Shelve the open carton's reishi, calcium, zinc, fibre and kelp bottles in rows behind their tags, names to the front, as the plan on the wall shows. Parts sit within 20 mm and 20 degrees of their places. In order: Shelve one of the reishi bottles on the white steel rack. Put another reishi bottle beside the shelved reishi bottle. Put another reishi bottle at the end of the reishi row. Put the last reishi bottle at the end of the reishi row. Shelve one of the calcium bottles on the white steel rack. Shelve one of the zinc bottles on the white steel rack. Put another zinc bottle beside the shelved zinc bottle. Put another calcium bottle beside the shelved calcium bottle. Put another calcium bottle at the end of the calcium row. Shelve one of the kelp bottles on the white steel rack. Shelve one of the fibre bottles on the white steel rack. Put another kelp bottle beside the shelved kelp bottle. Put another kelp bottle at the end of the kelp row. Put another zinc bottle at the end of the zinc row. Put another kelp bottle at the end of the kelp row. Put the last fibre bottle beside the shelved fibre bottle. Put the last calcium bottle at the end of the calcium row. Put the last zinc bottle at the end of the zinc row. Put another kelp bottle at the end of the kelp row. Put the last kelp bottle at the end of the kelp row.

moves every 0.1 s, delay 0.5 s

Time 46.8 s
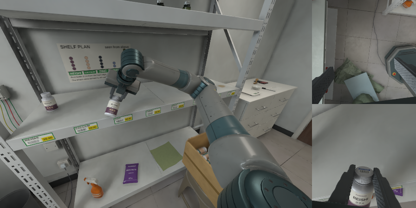C527 R450559386452569554587544520037e555545378 L326502228500600500577500564128e388476185 E460528

R428489494519499496500
R428489493520499496500
R428490493520500495500
R428492492520500495500
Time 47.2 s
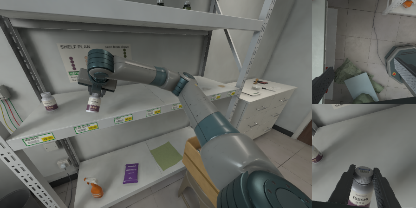C527 R426554385452560564587537532037e532539377 L326503228500600500577500564128e388476185 E460528

R428494493520500495500
R429498494520500495500
R433505497519501496500
R439512500517501496500
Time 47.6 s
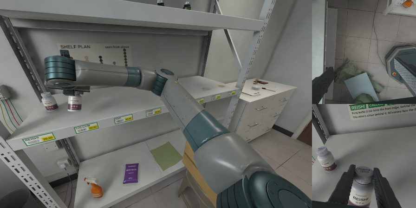C527 R403550384454549574589525539037e510535370 L326503228500600500577500564128e388476185 E460528

R452520504514500497500
R466525507510500498500
R481525509
R491521509
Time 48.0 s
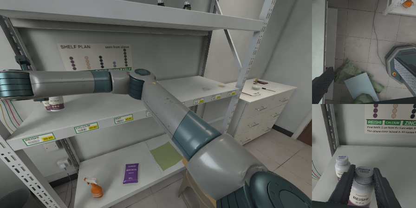C527 R380549382457535583590511542037e488533358 L326503228500600500577500564128e388476185 E460528

R497514506
hold
hold
hold
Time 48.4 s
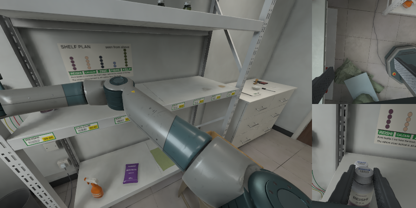C527 R363554382459523588591500542037e473538346 L326503228500600500577500564128e389476185 E460528

hold
hold
hold
hold
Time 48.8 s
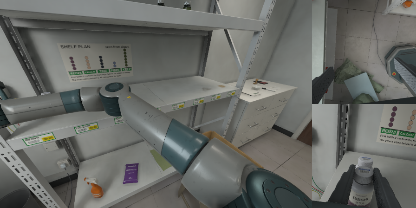C527 R360559384459521589591499542037e470542345 L327502228500600500577500564128e389476185 E460528

R503499501
R504499501
hold
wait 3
R502500500500500500513
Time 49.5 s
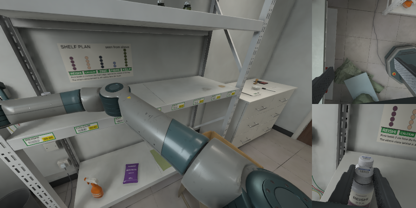C527 R360560384459521589591499542037e470542345 L326503228500600500577500564128e388476185 E460528

hold
hold
hold
R503497497
R507493489
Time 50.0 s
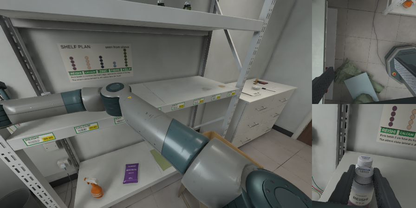C527 R360560384459521589591499542037e471542346 L326503228500600500577500564128e388476185 E460528

R512488481
R519485474499500500500e507486503
R527485473497499500500
R539489477493498501500
R551496485489497502500
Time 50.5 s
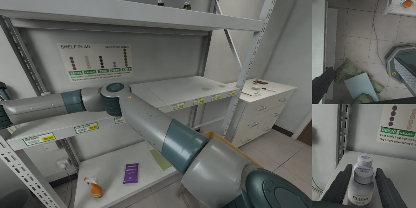C527 R360560384459521589591499542050e471542346 L326503228500600500577500564128e388476185 E460528

R563502495485496503500
R570508504482496504500
R574512509481496504500
R575514511481497504500
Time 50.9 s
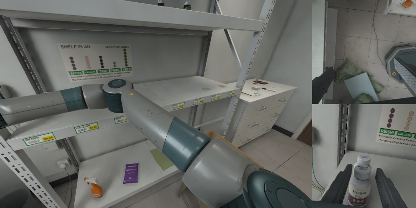C527 R365556378458522588590500543050e473538347 L326503228500600500577500564128e389476185 E460528

R575516511481499503500
R575517510481500503508
R576517508481501502500
R576517507481502502500
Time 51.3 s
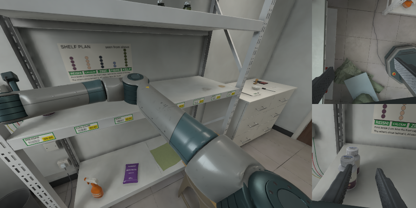C527 R381556374454532583588508546050e488537359 L326502228500600500577500564128e388476185 E460528

R577517505481503502500e571512517
R577517504481504502500
R578518502482506501500
R578519501482507500500
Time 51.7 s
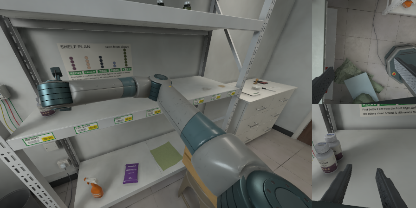C527 R404561377450546574586521546058e510541371 L326502228500600500577500564128e388476185 E460528

R577520500482508500500
R577522500482509499500
R576525501483509499500
R575528502483510498500
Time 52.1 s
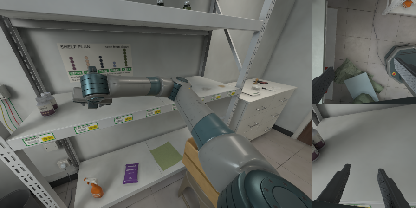C527 R427566379450558564587532538058e533545378 L326503228500600500577500564128e388476185 E460528

R573531504483511498500
R572534506483512498500
R570537508484513498500
R568538510485513498500
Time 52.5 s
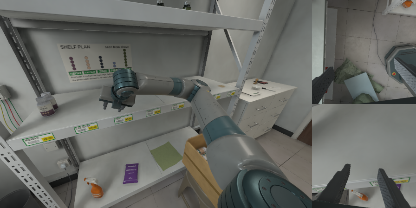C527 R451573380454569556589539525058e555549379 L326503228500600500577500564128e388476185 E460528

R567540512486513498500
R566540513486513498500
R565541514486513498500
R564541514486514499500
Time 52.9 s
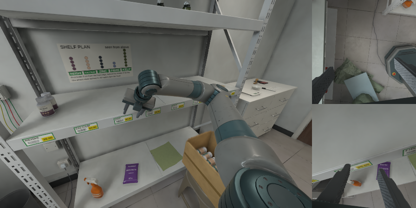C527 R473582381461579547591541508058e577554375 L326503228500600500577500564128e387476185 E460528

R564542514487514499500
R564542514487514499500
R564542514488514498500
R563541513488515499500
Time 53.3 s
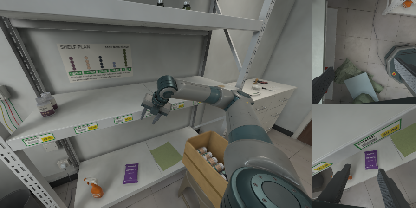C527 R494595385468586539591539489058e597558367 L326503228500600500577500564128e387476185 E460528

R563541512488515499500
R563542512489515499500
R563541511489515499500
R564542510489515499500e520495478
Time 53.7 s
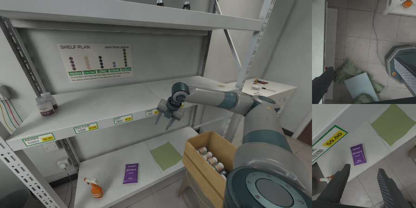C527 R514608390474592530589534470058e614559356 L326503228500600500577500564128e387476185 E460528

R564541510489515499500e517497480
R563541510490515499500
R563541509490515499500
R564541508491515498500
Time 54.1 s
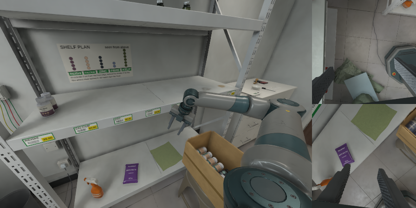C527 R534622394479596521583528452058e625558345 L326503228500600500577500564128e387476185 E460528

R564541507491515498500
R563541507491515498500
R563541506491515499500
R562540506492515499500
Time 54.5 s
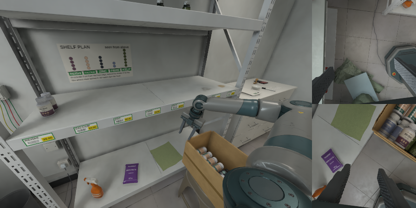C527 R553635398483598512574521436058e631556338 L326502228500600500577500564128e387476186 E460528

R558538505493515498500
R553534504494513498500
R544528503495511498500
R534521502496509498500
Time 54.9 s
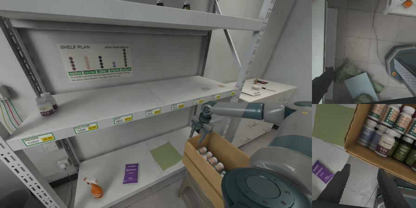C527 R573649400485599504562512423058e634555335 L326502228500600500577500564128e387476186 E460528

R521512501
hold
R504501499
hold
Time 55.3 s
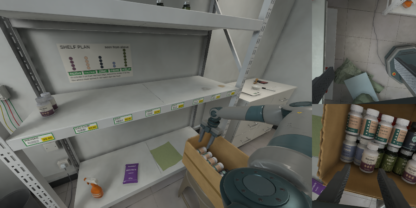C527 R592661402486599497549504413058e633556336 L326502228500600500577500564128e387476186 E460528

hold
hold
hold
hold
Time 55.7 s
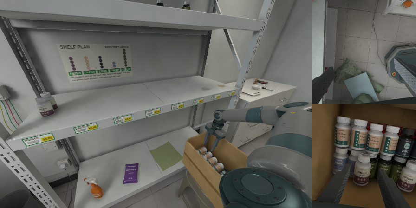C527 R600667403487599494543500410058e632557337 L326502228500600500577500564128e387476186 E460528

R498498498
hold
R498498498
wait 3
R499508498502500500490
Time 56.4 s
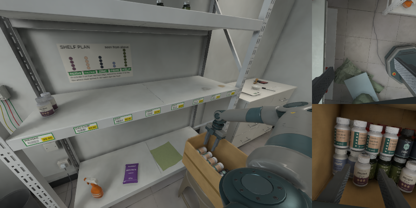C527 R600667403488599494542500409058e632557337 L326502228500600500577500564128e387476186 E460528

R498519497503500499500
R496533496505500499500
R495542495506500498500
R496546496507500498500
R496545496506500498500
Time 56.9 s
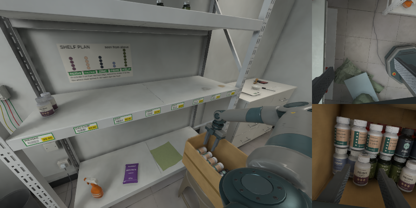C527 R600667403488599494542500409058e632557337 L326502228500600500577500564128e387476186 E460528

R496539498
R497533498
R497527500
R498524499
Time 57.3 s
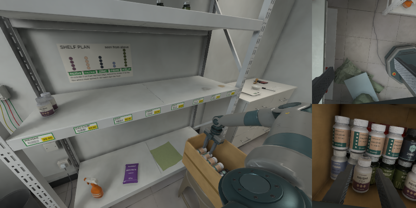C527 R599678402489599499543504410048e630558339 L326502228500600500577500564128e387476186 E460528

R498521500
R499517500
R499511500
R500505500
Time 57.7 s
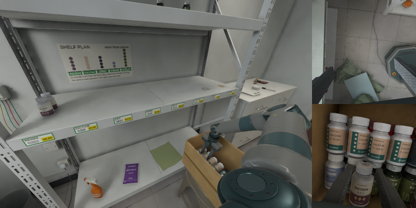C527 R598690401490600503543507410048e627562343 L326502228500600500577500564128e387476186 E460528

hold
hold
hold
R500499499500500500460
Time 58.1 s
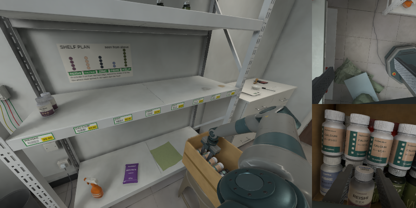C527 R597697401490599503542507410048e624566346 L326502228500600500577500564128e387476186 E460528

R500499499500500500460
R500499499500500500462
hold
R501498499
R502496500
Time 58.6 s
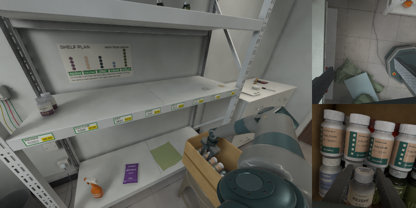C527 R597698402491599503542507410048e623567347 L326502228500600500577500564128e387476186 E460528

R503491501
R504484501
R504476502
R505470501
R504467502
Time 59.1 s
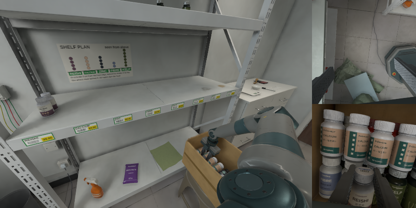C527 R597698401490599503542507410037e623567347 L326502228500600500577500564128e387476186 E460528

R504469501
R503476501
hold
hold
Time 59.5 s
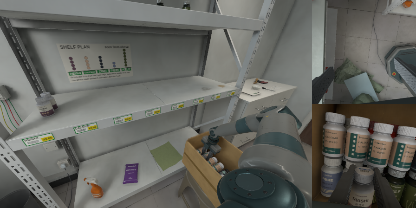C527 R598695402491600503543507410037e625565345 L326502228500600500577500564128e387476185 E460528

hold
hold
R500488503502499500500
R501477507503497500500e507496491 Le500500502
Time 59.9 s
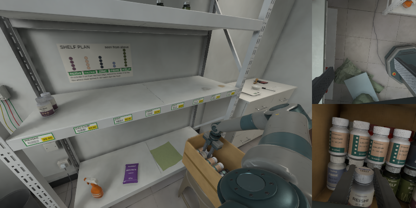C527 R600686403491600503542507410037e628561342 L326502228500600500577500564128e387476186 E460528

R501462513504494499500
R500451516505492499500
R494441517507490499500
R487435517508489500500
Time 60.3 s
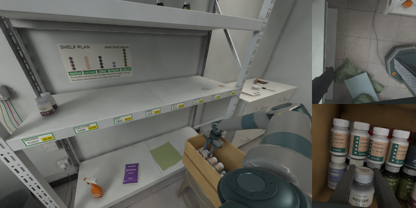C527 R600684403491600503543507410037e628560341 L326502228500600500577500564128e387476186 E460528

R475434512508488501500
R463436507508487501500
R453441501508487501500
R445446497508487502500
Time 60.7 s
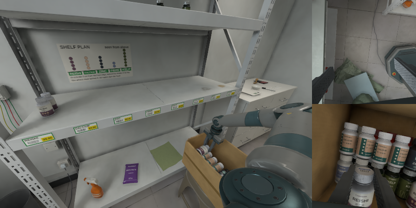C527 R600673407491599507548510413037e631558338 L326502228500600500577500564128e387476186 E460528

R441451493508487502500e501502499
R438454490508487503500
R436456488508487503500
R435457487508487503500
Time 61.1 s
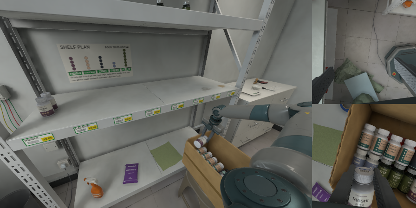C527 R592653411490598514559518421037e635554332 L326502228500600500577500564128e387476186 E460528

R435457485508487503500
R435458484508488503500
R436458483508488503500
R436458483508488503500
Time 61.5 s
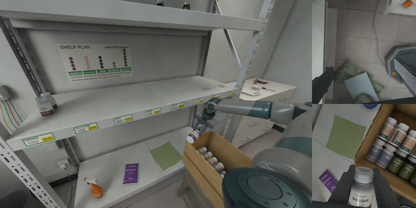C527 R574638409485597522569526433037e636553331 L326502228500600500577500564128e387476186 E460528

R436458482509487503500
R436458481509488503500
R436458480509488503500
R437457480510488503500
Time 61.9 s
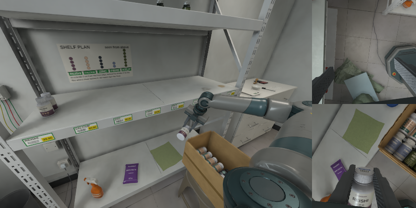C527 R553625405480594528577533445037e634554334 L326503228500600500577500564128e387476186 E460528

R437457480510488503500
R437457480510488503500
R437457480510488502500
R437457480510489502500e451499539 Le499501503
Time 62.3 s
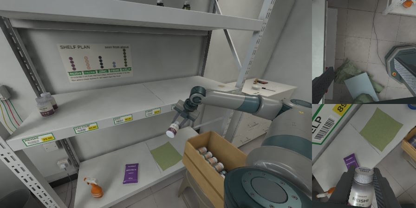C527 R533612400473590534582540459037e629556340 L326503228500600500577500564128e387476186 E460528

R437457481511489502500
R435457483512489502500
R435458485512489502500
R433459487513490502500
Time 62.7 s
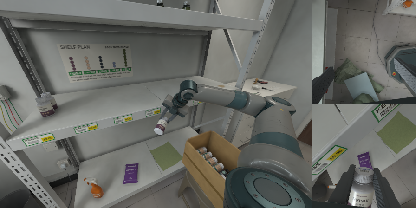C527 R513599394466586539585545475037e620558351 L326503228500600500577500564128e387476186 E460528

R433460488513490502500
R432462489513491502500
R431463490514491502500
R431464490514492502500e429485518
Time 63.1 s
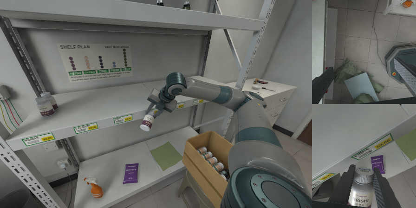C527 R493586388460580545587549491037e604557363 L326502228500600500577500564128e387476186 E460528

R430465491515492501500e428481513
R430466492515492501500e430483509
R429468492516493500500e430484506
R429470493517493500500
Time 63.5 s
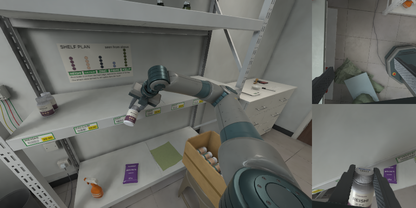C527 R472574385454573550586550507037e582554373 L326502228500600500577500564128e388476185 E460528

R428474493518494500500
R427476493519495499500
R427480492519496498500
R427482491520497498500
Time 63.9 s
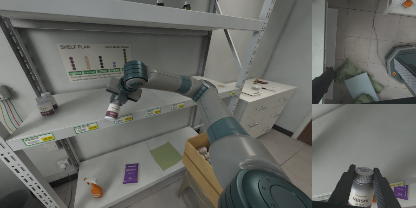C527 R450563383448564557585548522037e560549378 L326503228500600500577500564128e388476185 E460528

R427484490521498497500
R428486489522499497500
R428487487522501496500
R429488485523502496500
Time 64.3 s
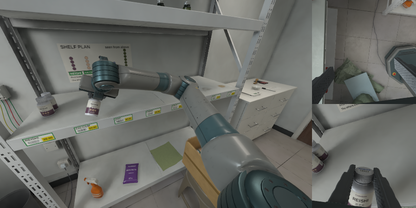C527 R427556381445553565583542536037e537544378 L326503228500600500577500564128e388476185 E460528

R430491483524503496500
R432495482525504495500
R438502483523506496500
R446509486521506496500
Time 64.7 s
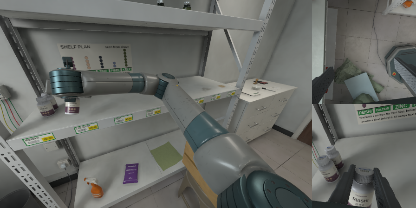C527 R403551378446540574584529545037e514540373 L326503228500600500577500564128e388476185 E460528

R459518491517506497500
R471525497512505498500
R484526503507503499500
R492522506
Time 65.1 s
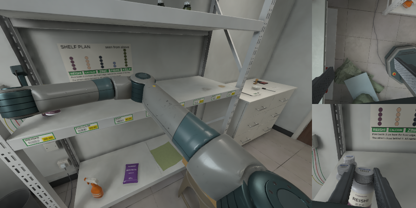C527 R381549373451523584587512547037e491537361 L326503228500600500577500564128e388476185 E460528

R498514505
hold
hold
hold
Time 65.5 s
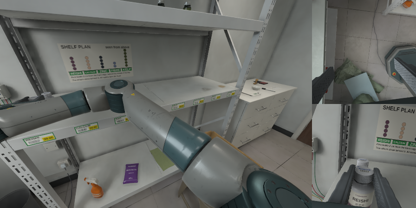C527 R367555370457509590590501543037e474540348 L326503228500600500577500564128e389476185 E460528

hold
hold
hold
hold
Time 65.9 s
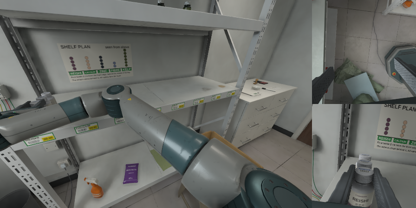C527 R366559372458507590591500542037e471544346 L326503228500600500577500564128e389475185 E460528

R503499501
R504499501e499498499
hold
hold
R502498500
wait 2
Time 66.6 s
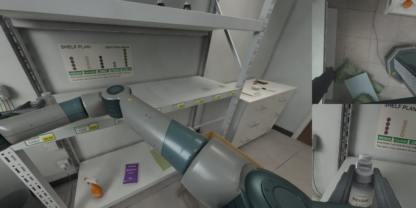C527 R366560372458507590591500542037e471545346 L326503228500600500577500564128e389476185 E460528

R502499500500500500513
hold
R502499500
hold
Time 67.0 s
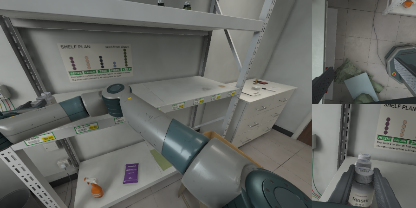C527 R366559372458507590591500542037e471543347 L326503228500600500577500564128e389476185 E460528

R503497497
R507493488
R511489480500499500500
R515485476499498500500
R519485479496495500500
R523488487492492500500
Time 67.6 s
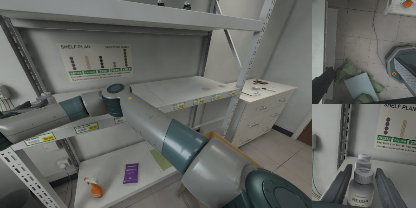C527 R366559372458507590591500542050e471543347 L326503228500600500577500564128e389476185 E460528

R530493495487490501500
R542501504483490501500
R554507509479491501500
R564513512477493501500
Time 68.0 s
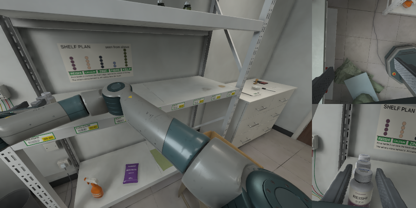C527 R368557367457508590590500543050e472541347 L326503228500600500577500564128e389476185 E460528

R570517512476495501500
R573519512476498501500
R575520511476500500508
R575522509476502500500
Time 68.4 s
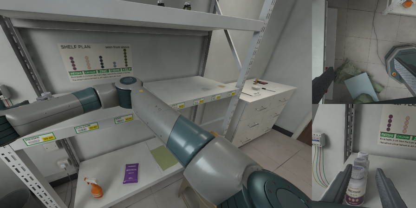C527 R377555365449517584586506551050e482539355 L326503228500600500577500564128e389476186 E460528

R576522508477504500500e568513522
R577523507477505499500
R577524506478506499500
R577524505478507498500
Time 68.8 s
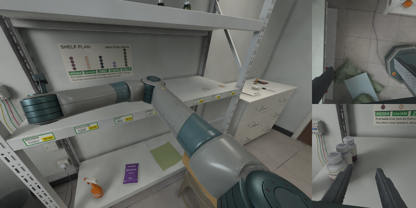C527 R397559368443536574582520554050e503542369 L326502228500600500577500564128e388476185 E460528

R577526504479508498500
R576529505479509497500
R575531506480509497500
R573534508480510497500
